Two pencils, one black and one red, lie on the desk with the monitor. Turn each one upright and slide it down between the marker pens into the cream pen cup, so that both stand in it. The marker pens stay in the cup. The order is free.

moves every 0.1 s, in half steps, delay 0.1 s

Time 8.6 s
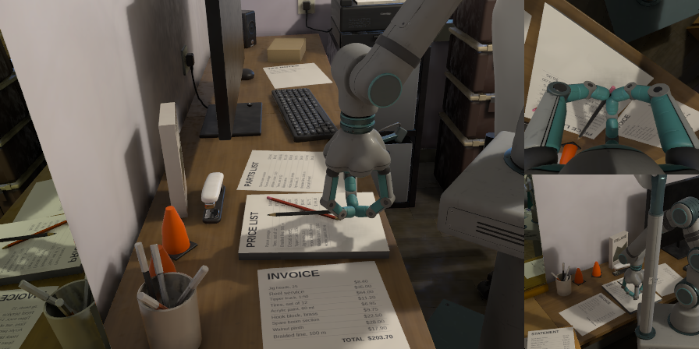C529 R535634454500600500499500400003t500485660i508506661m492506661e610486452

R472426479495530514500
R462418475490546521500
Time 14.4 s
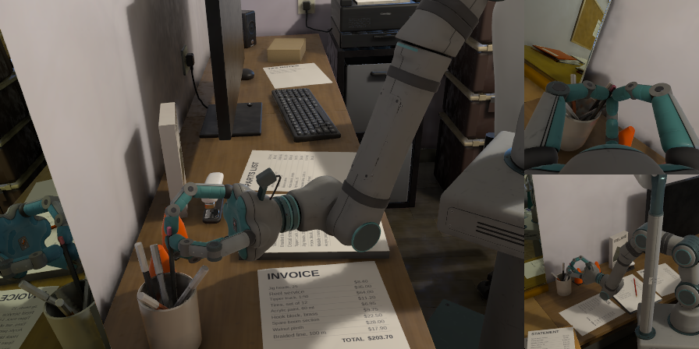C529 R458610403410491458457510590008t500483660i510507661m490507661e574523435

R499494506t500487500i516508500m484508500
R500484504
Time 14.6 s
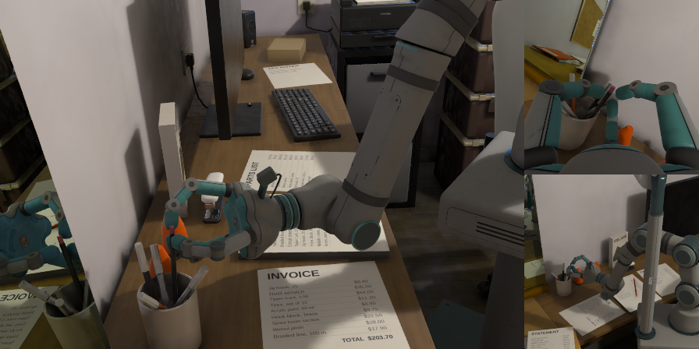C529 R458610404410491458457510590027t500473660i518512661m482512661e574523435

R501468506
R505446508500502500500
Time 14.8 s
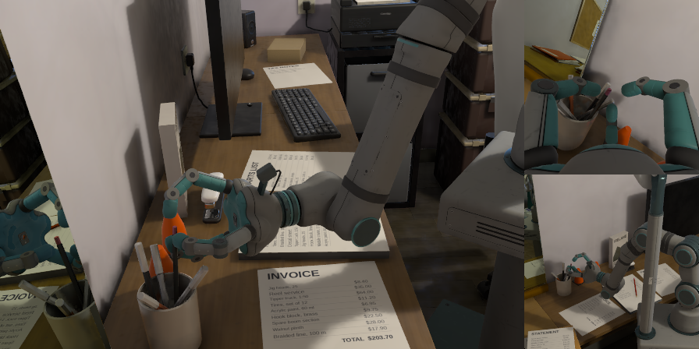C529 R458608405410491458457510590040t500469660i526515661m475515661e575522436

R511432515500504498500t500500501
R516424525501506488500e556420523
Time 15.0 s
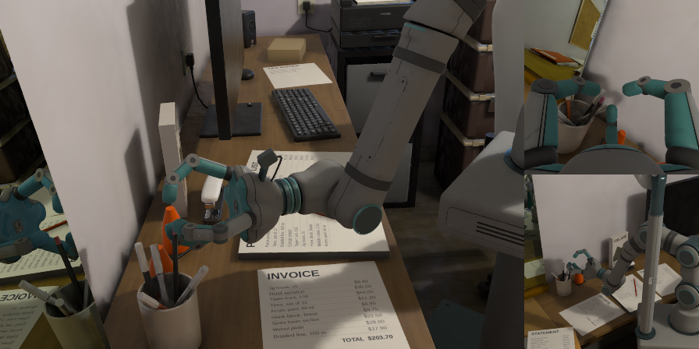C529 R459599406409491459459510590042t500469661i527515661m474515661e581515438

R523428536504508478500e570404528
R527444540505508470500
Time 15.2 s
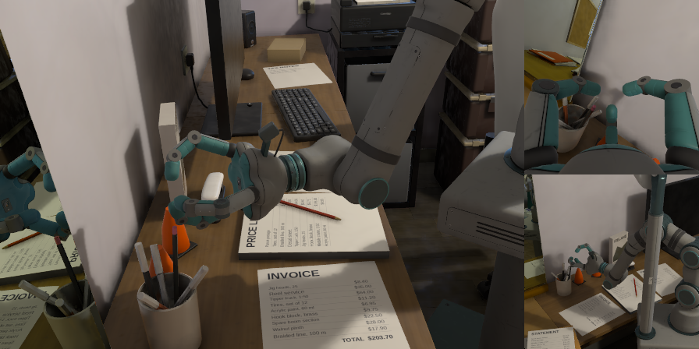C529 R461593409408496461461512591042t500469661i527515661m474515661e584510439

R527466540505510464500
R524478542505510462500
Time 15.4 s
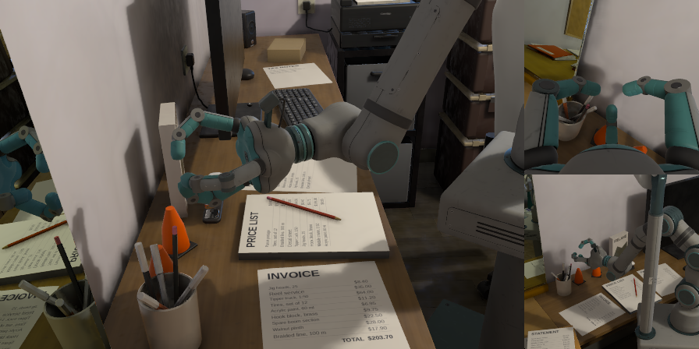C529 R465588415407511465467515593042t500469661i527515661m474515661e598497445

R522486542505508462500
R522492544505508462500
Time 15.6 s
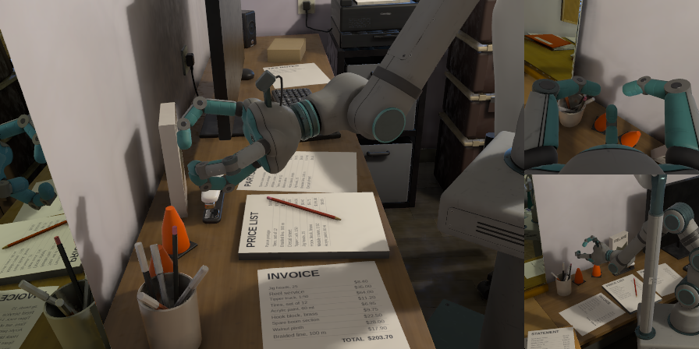C529 R467587419408521468471517594042t500469661i527515661m474515661e602494447

R522496544505510462500
R524500546505512462500
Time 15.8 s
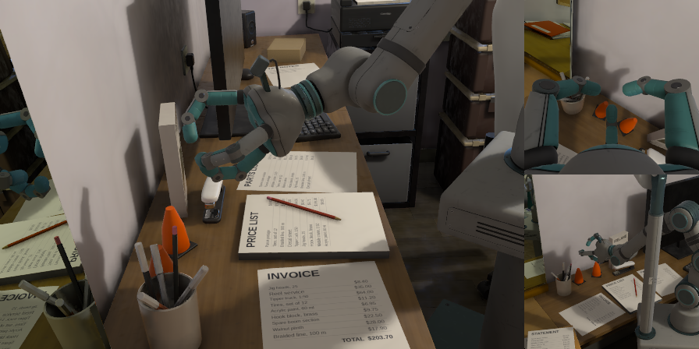C529 R469587424411535471477519595042t500469661i527515661m474515661e609490450

R524502546503512462500
R522506546503512462500
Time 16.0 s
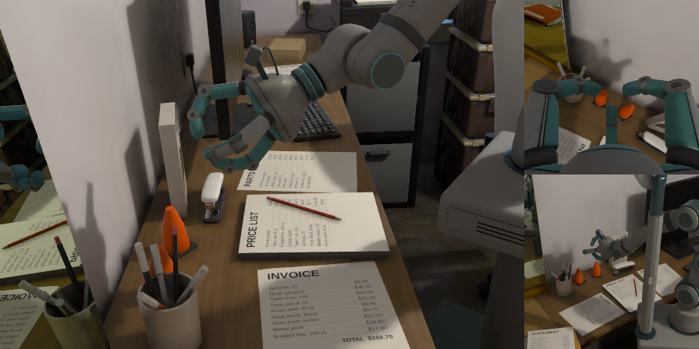C529 R472588429415547476484521596042t500469661i527515661m474515661e614488452

R520508548503512462500
R520510550503512462500
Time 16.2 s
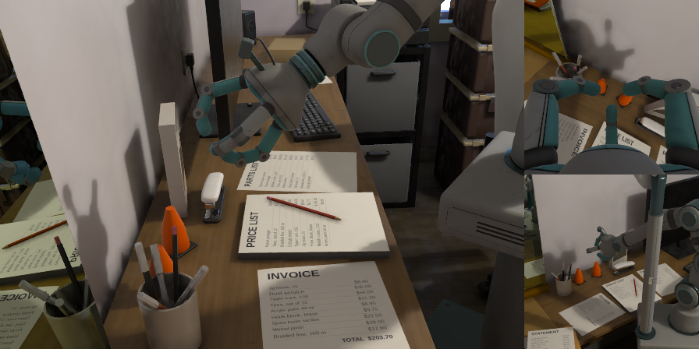C529 R475589434421558480491521597042t500469661i527515661m474515661e618486453

R521514554503514462500
R521516554503516462500
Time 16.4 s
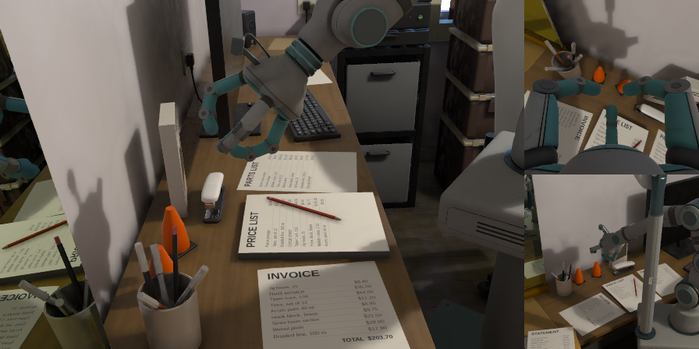C529 R478591441432571485501521598042t500469661i527515661m474515661e618485453

R521520556503516464500
R521522556503516464500
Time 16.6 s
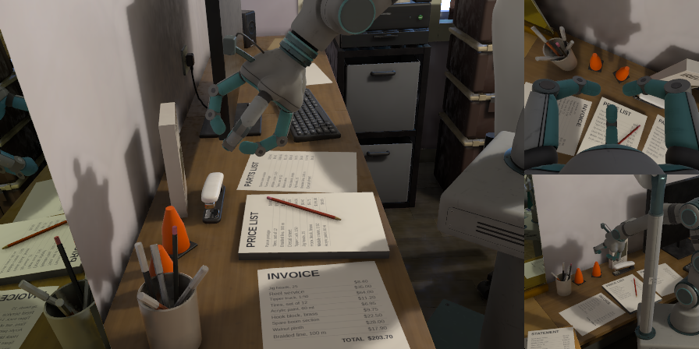C529 R481592445439578488507520598042t500469661i527515661m474515661e618485453

R521526558503516464500
R521528558501518466500
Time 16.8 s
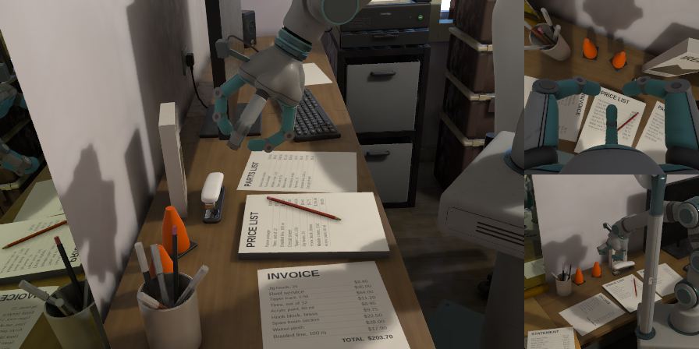C529 R483595452449586492515518597042t500469661i527515661m474515661e615485453

R523532558501520466500
R523536560501520466500
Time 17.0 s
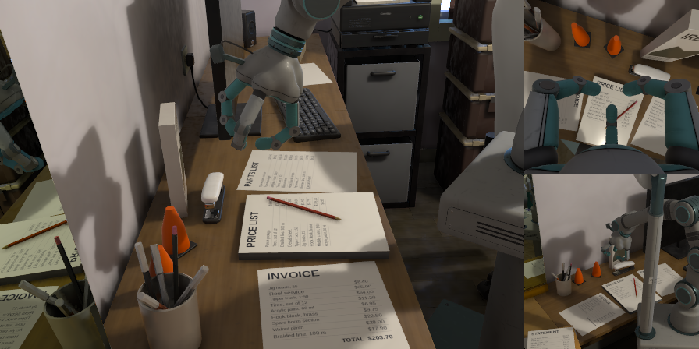C529 R486599458460592495524516596042t500469661i527515661m474515661e611485454

R523540562501520466500
R524548566501520468500
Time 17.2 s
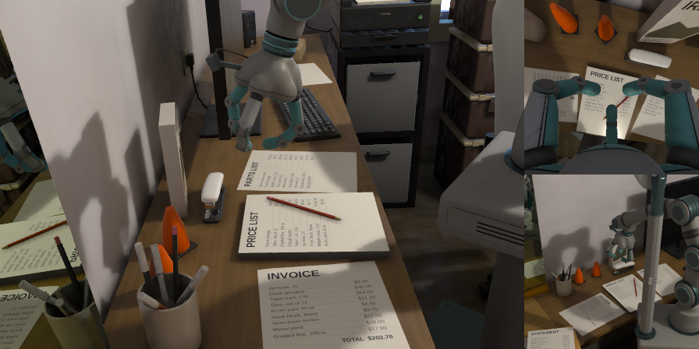C529 R489603465472596498533512594042t500469661i527515661m474515661e605486454

R524556568501522470500
R524570566500522472500
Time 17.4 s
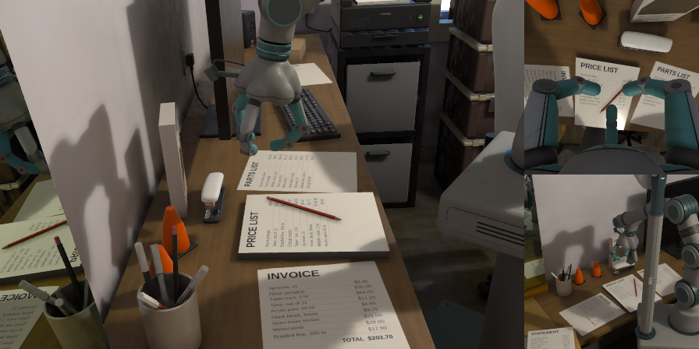C529 R493610474486599500544506590042t500469661i527515661m474515661e595489456

R525580564500522476500
R519584554499518484500
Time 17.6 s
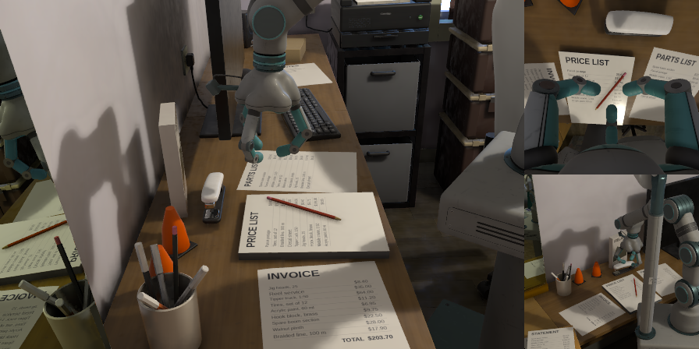C529 R496617480494600500550503587042t500469661i527515661m474515661e591491457

R515582539501512492500
R508568521500506496500
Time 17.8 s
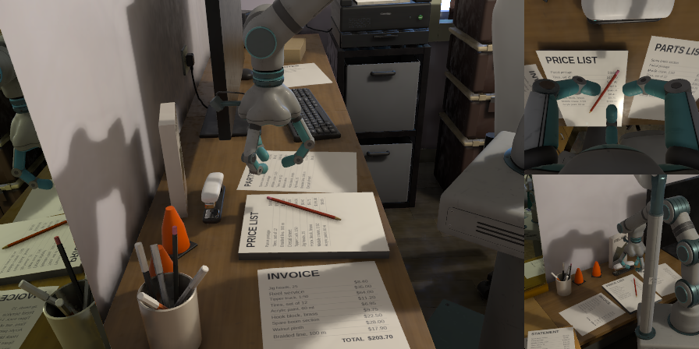C529 R498626485499600499555501583042t500469661i527515661m474515661e585495459

R505550508
R502524502
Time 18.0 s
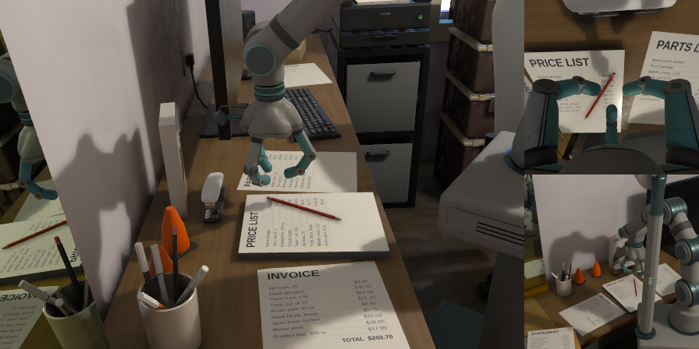C529 R499633487501600499557500582042t500469661i527515661m474515661e580498461

R500506500502500502500
R498500500
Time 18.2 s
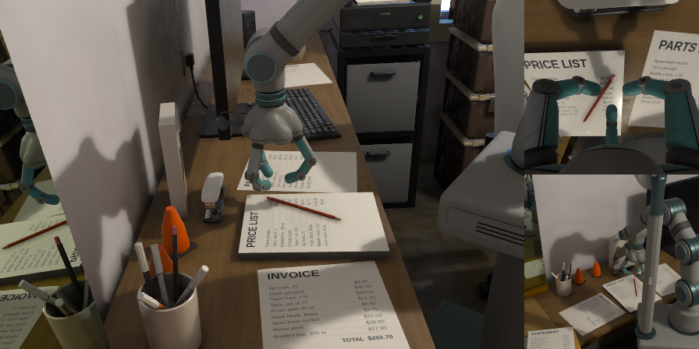C529 R499635487500600500557500582042t500469661i527515661m474515661e579499461

hold
Rt500505500i496498500m504498500
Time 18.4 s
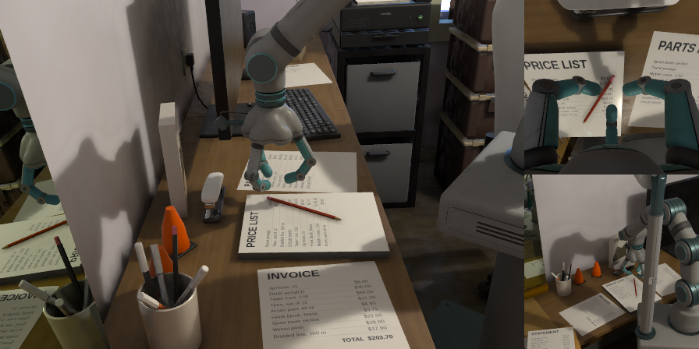C529 R499635487500600500557500582042t500469661i527515661m474515661e579499461

R502512500t500502499i498499499m502499499
R502526502t500504500i497499500m503498500
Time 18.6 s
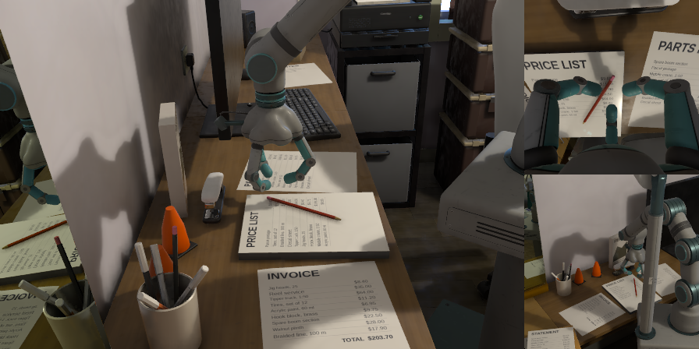C529 R499636487500600500557500582037t500472661i525514660m476514661e579499461

R502538502t500501499i498499499m502499499
R500542502t500502500i498499500m501499500
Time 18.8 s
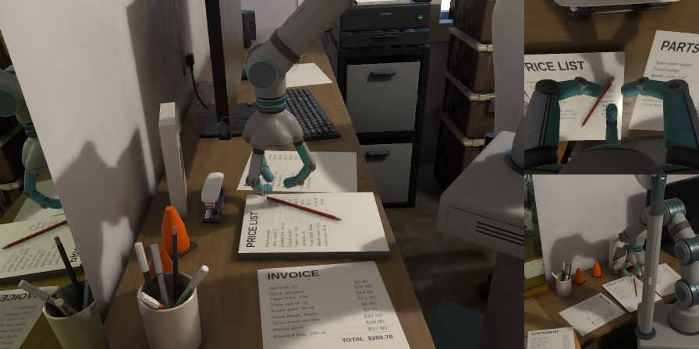C529 R499639488500600500557500582035t500473661i524514660m476514661e578500461

R500538502t500501499m502499499
R500526500t500501501i500499501m500500501
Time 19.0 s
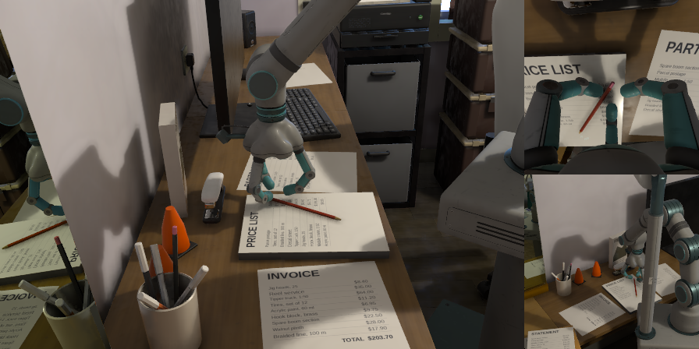C529 R499644488500600500557500582033t500474660i523514660m477513660e575502461

R500512500t500501499i499499499m502499499
Rt500500501i500500501m500500501
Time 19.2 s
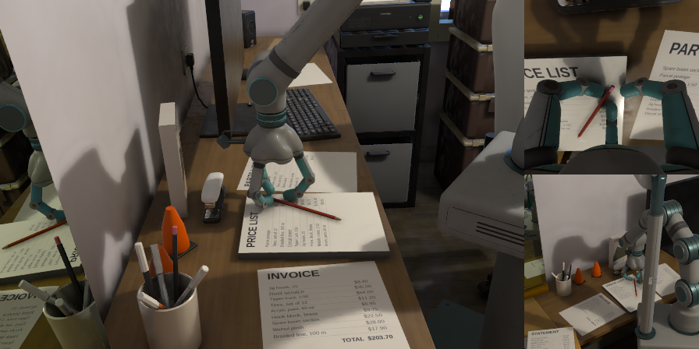C529 R499647488500600500557500582032t500474660i523513660m478513661e574504462

hold
Ri500500501
Rt500504500i496498500m504498500
R502502500t500505500m504497500
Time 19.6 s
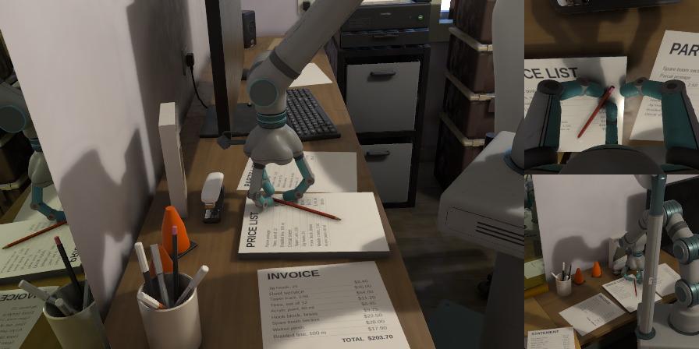C529 R499646488500600500557500582032t500474661i523513661m478513661e574504462

Rt500505500i495497500m504497500
Rt500504500i496497500m504497500
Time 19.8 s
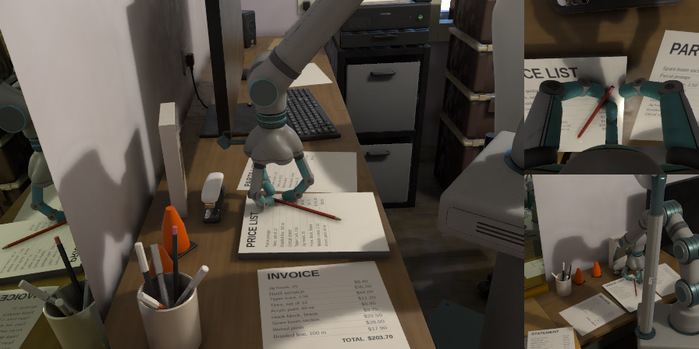C529 R499647488500600500557500582026t500478661i520512661m481511661e574504462

Rt500504500i496497500m504498500
Rt500504500i496498500m504498500
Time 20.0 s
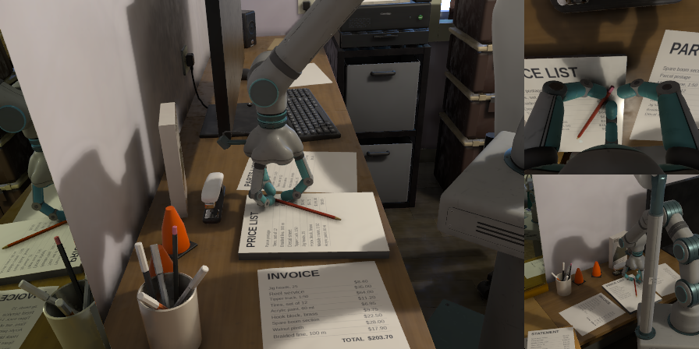C529 R499647488500600500557500582020t500480661i517510661m483510661e574504462

R500502498t500504500i496498500m504498500
Rt500505500i496498500m504498500
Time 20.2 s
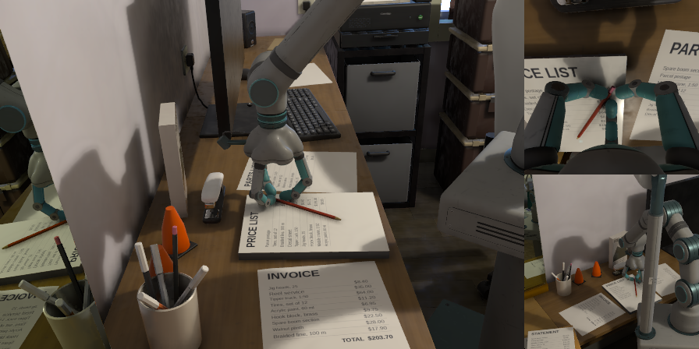C529 R499647488500600500557500582015t500483661i515508661m485508661e574504462

R500502500t500504500i496498500m504498500
Rt500499500i496497500m504498500
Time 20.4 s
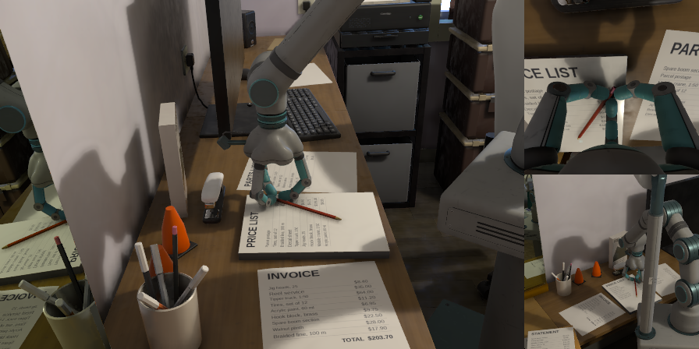C529 R499647488500600500557500582010t500485661i513508661m488507661e574504462

Ri496497500m504497500
Ri496497500m504497500
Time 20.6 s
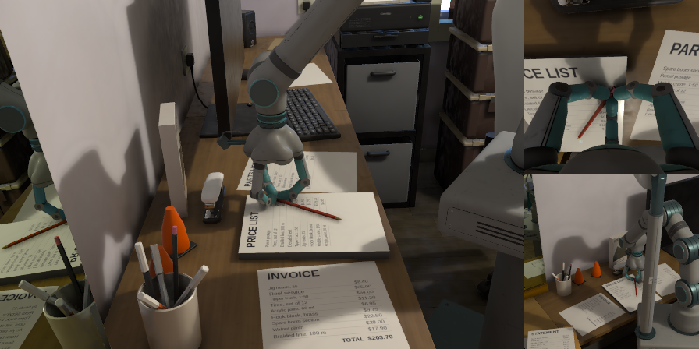C529 R499646488500600500557500582007t500486661i511507661m489507661e574504462

Ri496497500m504497500
R502496500t500501499i499499499m501499499
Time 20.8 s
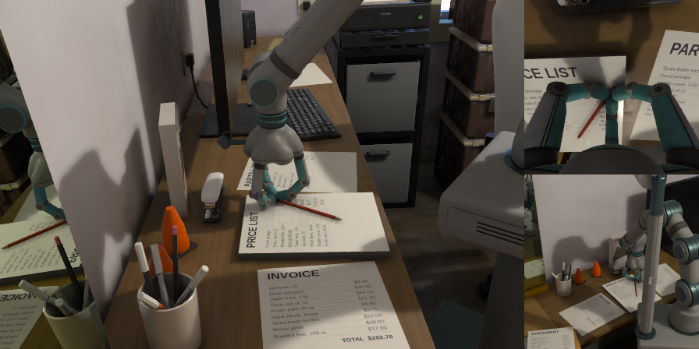C529 R499646488500600500557500582005t500484661i509505661m491505661e574504462

R502488500t500504497i497498496m503498496
R500474500i496498495m504498495
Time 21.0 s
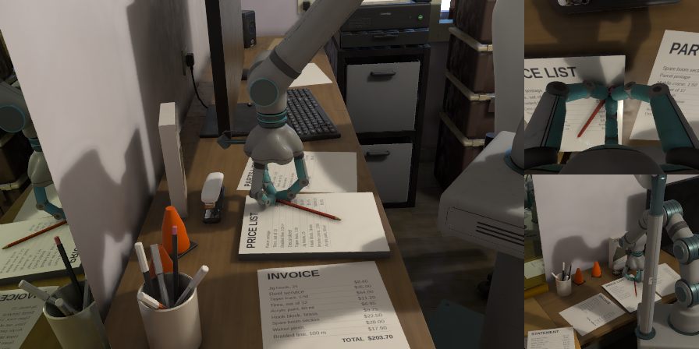C529 R499646488500600500557500582004t500483661i509505662m492505662e574503462

R498464500t500504498m504498496
R498462500
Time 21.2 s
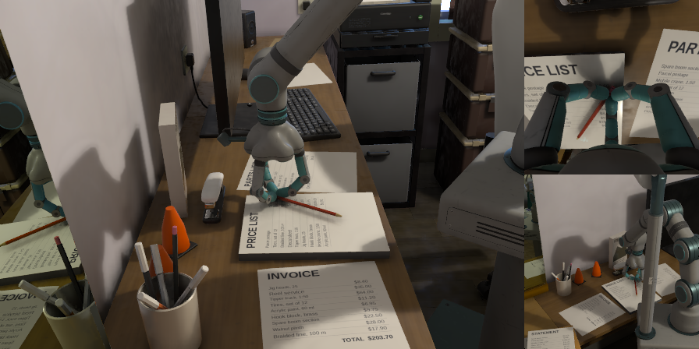C529 R499644488500600500557500582004t500484660i509505661m491505661e575502462

R498466500
R500478500
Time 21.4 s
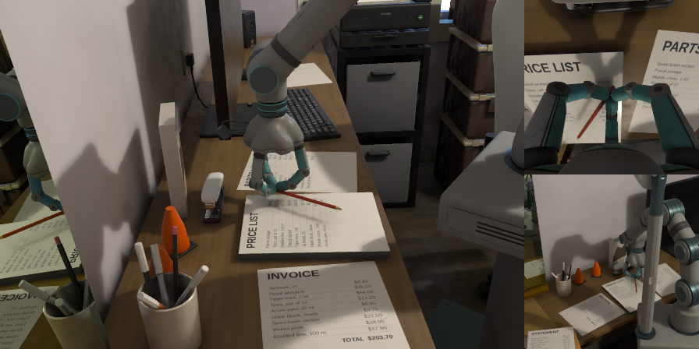C529 R499640488500600500557500582004t500485660i509506661m491505661e577501461

R500492500
hold
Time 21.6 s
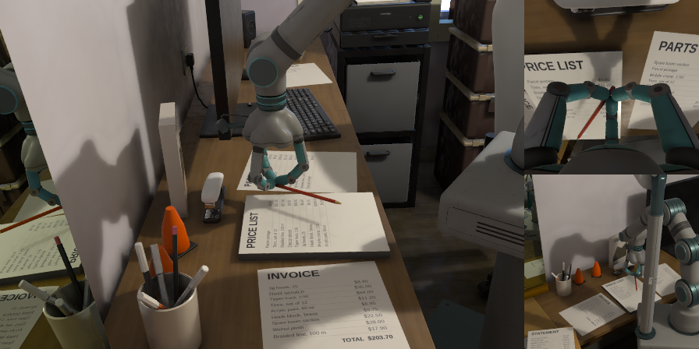C529 R499637488500600500557500582004t500485660i509506661m491505661e579499461

R500500500
R500498500
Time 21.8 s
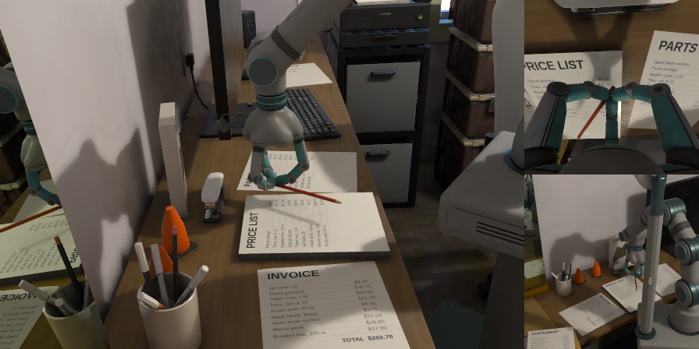C529 R499637488500600500557500582004t500485660i509506661m491505661e578500461

R500484500
R500466498
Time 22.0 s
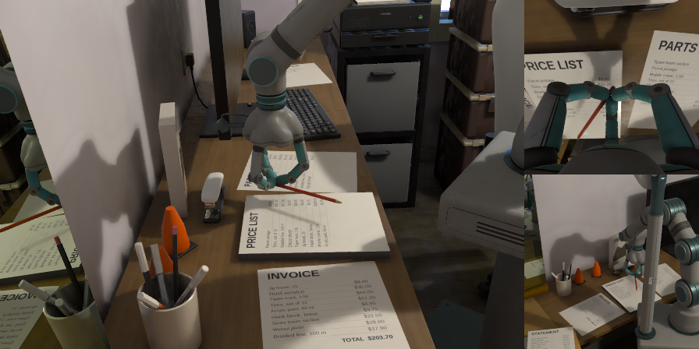C529 R499636488500600500557500582004t500485660i509506661m491505661e579499461

R497442492500498500500
R497422484500496502500
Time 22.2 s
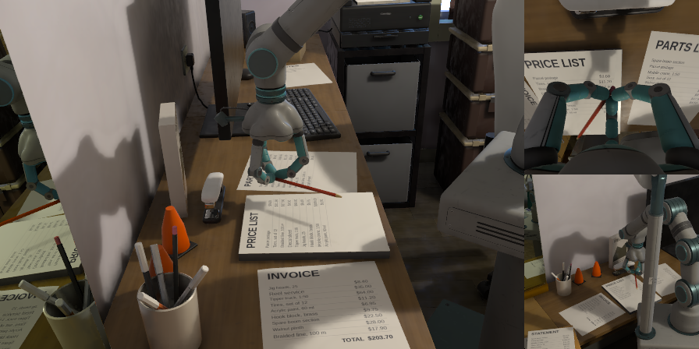C529 R499632487500600500557500582004t500485660i509506661m491505661e580498461

R494408473501490506500
R493406463501486512500
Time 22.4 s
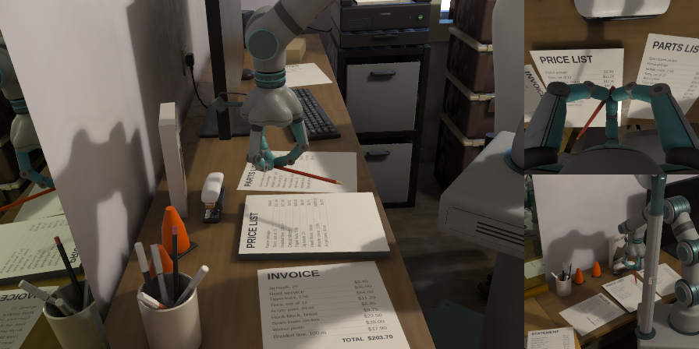C529 R498623485498600500555501584004t500485660i509506661m491505661e585495460

R490408455500482518500
R490416449502480524500
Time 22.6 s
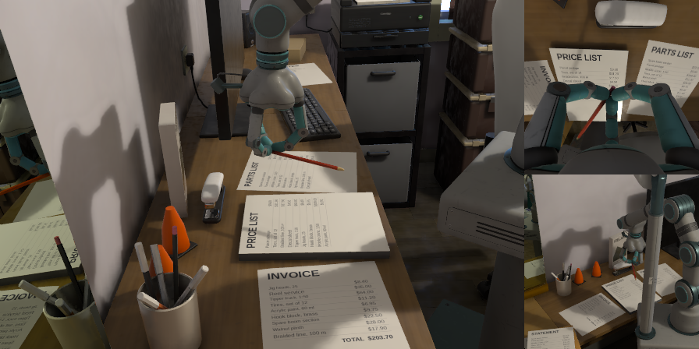C529 R497612481492600501549503587004t500485660i509506661m491505661e592491458

R491426445502478528500
R489434445501480530500
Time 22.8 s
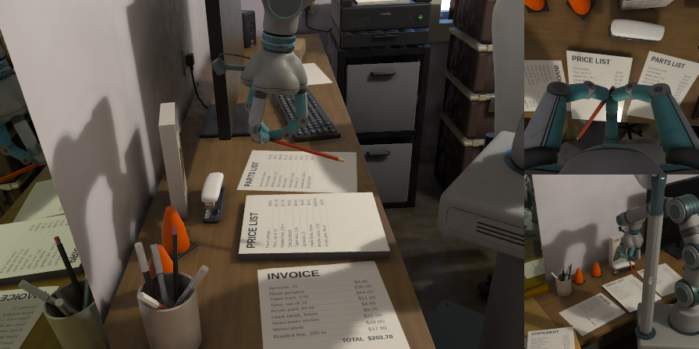C529 R496603475482598501542507591004t500485660i509506661m491505661e600487456

R489442447501480530500
R491448447501480530500
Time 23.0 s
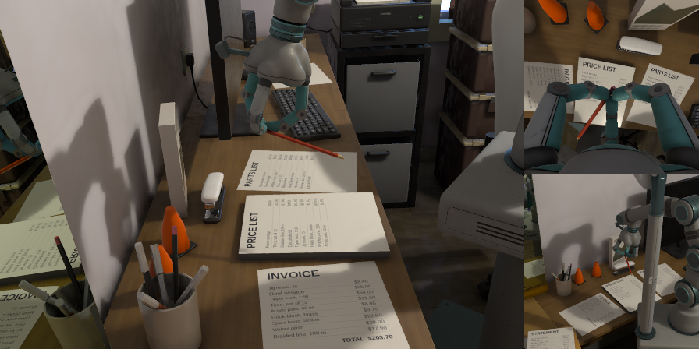C529 R494596469471596500533510594004t500485660i509506661m491505661e609485455

R491452447499480530500
R491456447499480530500
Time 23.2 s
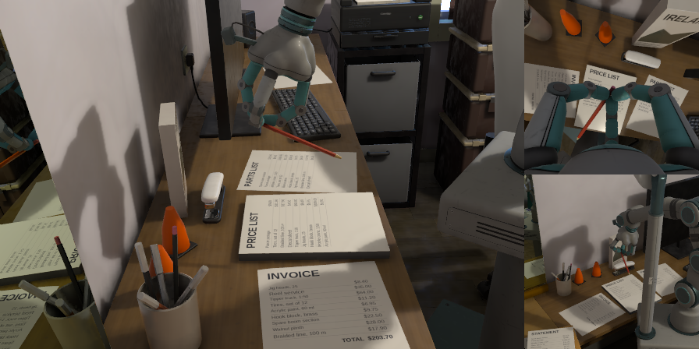C529 R493591463460592498525513596004t500485660i509506661m491505661e617484455

R489460447499480532500
R489462447499482532500
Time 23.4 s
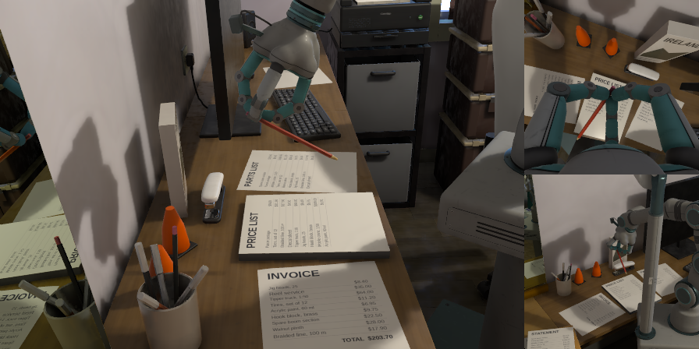C529 R491586457450586495516515598004t500485660i509506661m491505661e623483455

R489464447499482532500
R489466447499482532500
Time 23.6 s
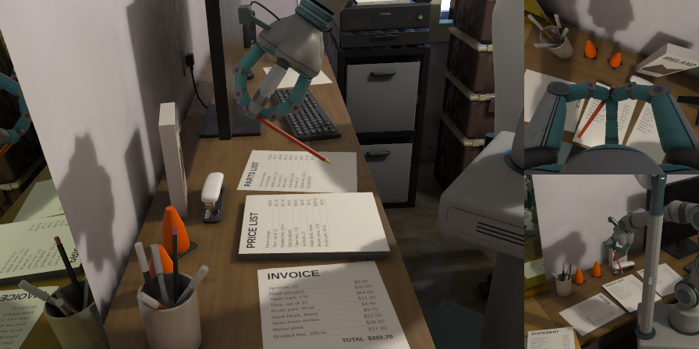C529 R489581451440580491507517598004t500485660i509506661m491505661e629483456

R489470447499484532500
R489472445497484534500
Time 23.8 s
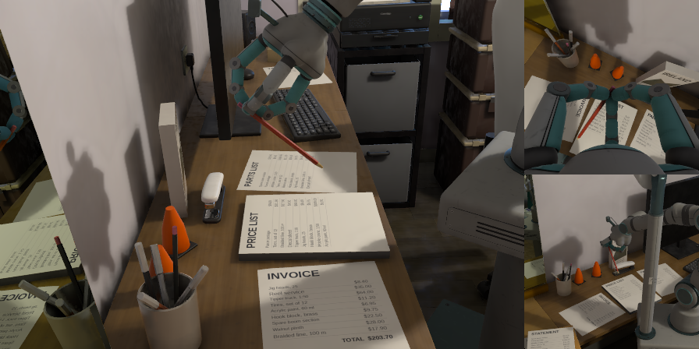C529 R488577445432572487499517599004t500485660i509506661m491505661e633484456

R489474443497484534500
R487474443497484534500
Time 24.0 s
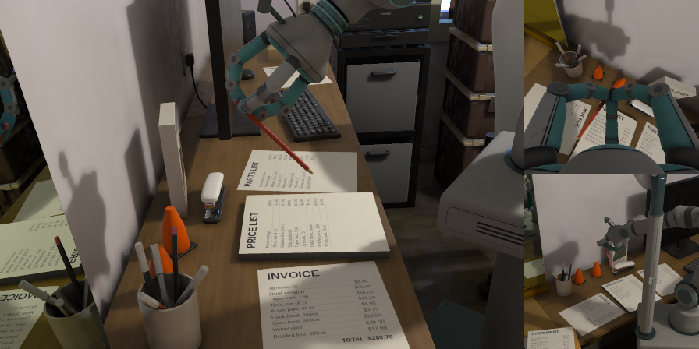C529 R486574439424563482491517598004t500485660i509506661m491505661e636484457

R487476441497484534500
R487478437495486534500
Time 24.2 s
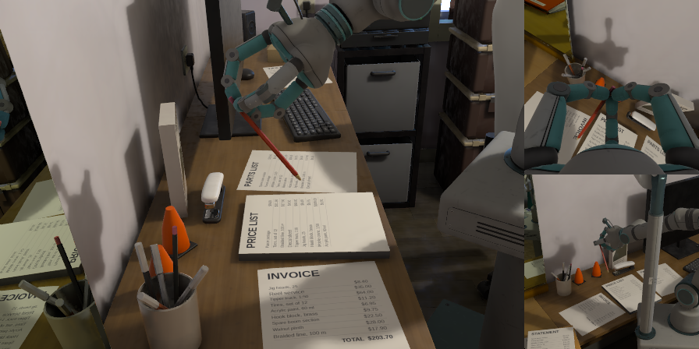C529 R484571433418553477483516597004t500485660i509506661m491505661e637485458

R485482437495486534500
R485482437497486536500
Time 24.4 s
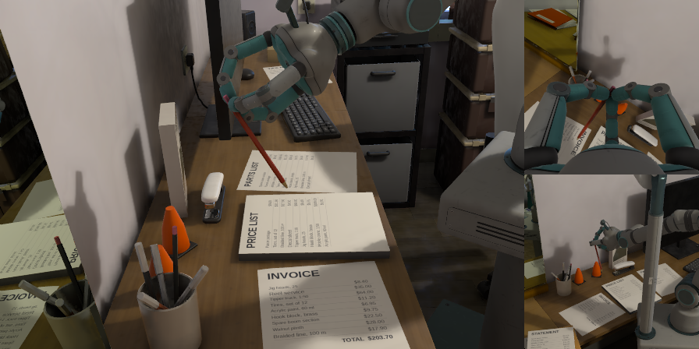C529 R482568426413542472476515596004t500485660i509506661m491505661e636486458

R486484435497486536500
R482486434497486536500
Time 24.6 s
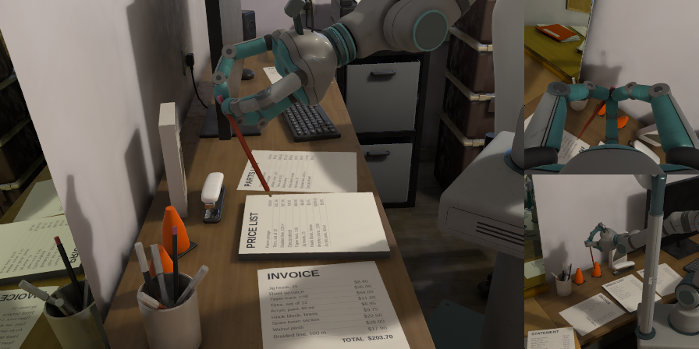C529 R480565417410527466468511594004t500485660i509506661m491505661e631486457

R480490432499488536500
R478492428501490536500
